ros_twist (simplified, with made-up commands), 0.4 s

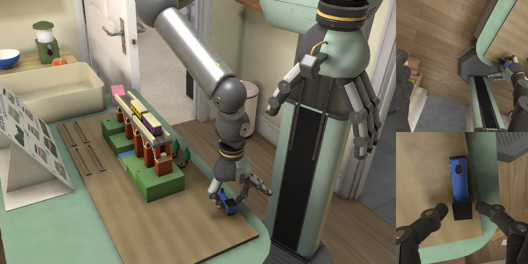R 416 20 54, -4 2 -100, -88 48 4, 35, tips 0 -27 145, 23 101 130, 0 25 146, -23 102 130. L 563 255 444, 0 0 -100, 0 -100 0, 126, tips 0 76 145, 23 -74 147, 0 -74 147, -23 -74 147. Base. Camera 1055 432 729, -66 -54 -53, -65 76 2

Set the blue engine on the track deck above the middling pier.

right_twist: {linear: {x: 0.001, y: 0.001, z: -0.013}, angular: {x: 0.00, y: 0.00, z: 0.00}}
right_gripper: {position: 0.033}
right_thumb: {thumb_x: 0.000, thumb_y: 0.005, thumb_z: 0.000}
right_index: {index_x: 0.000, index_y: 0.000, index_z: 0.000}
right_middle: {middle_x: 0.000, middle_y: -0.002, middle_z: 0.000}
right_ring: {ring_x: 0.000, ring_y: -0.002, ring_z: 0.000}
left_twist: {linear: {x: 0.000, y: 0.000, z: 0.000}, angular: {x: 0.00, y: 0.00, z: 0.00}}
left_gripper: {position: 0.126}
left_thumb: {thumb_x: 0.000, thumb_y: 0.000, thumb_z: 0.000}
left_index: {index_x: 0.000, index_y: 0.000, index_z: 0.000}
left_middle: {middle_x: 0.000, middle_y: 0.000, middle_z: 0.000}
left_ring: {ring_x: 0.000, ring_y: 0.000, ring_z: 0.000}
cmd_vel: {linear: {x: 0.000, y: 0.000}, angular: {z: 0.000}}
